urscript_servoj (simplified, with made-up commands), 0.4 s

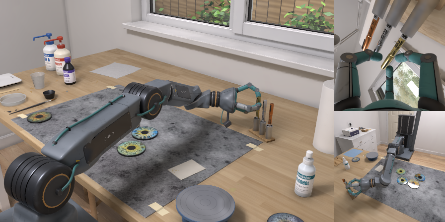R joints -12 75 39 -122 77 5, 891 -59 118, 62 -78 -3, 78 62 1, 30, tips 0 -25 132, 19 12 132, -18 11 132. Torso joints 379. Camera -216 -711 665, 63 65 -42, 72 -70 -1
servoj([-0.2015, 1.3126, 0.6883, -2.1242, 1.3389, 0.0916])
rq_move(201)
set_thumb([0.000, -0.025, 0.132])
set_index([0.019, 0.012, 0.132])
set_middle([-0.018, 0.011, 0.132])
set_torso([0.379])

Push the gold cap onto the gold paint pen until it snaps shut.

servoj([-0.2108, 1.2937, 0.7335, -2.1373, 1.3552, 0.1128])
set_thumb([0.000, -0.023, 0.133])
set_index([0.019, 0.011, 0.133])
set_middle([-0.019, 0.012, 0.132])
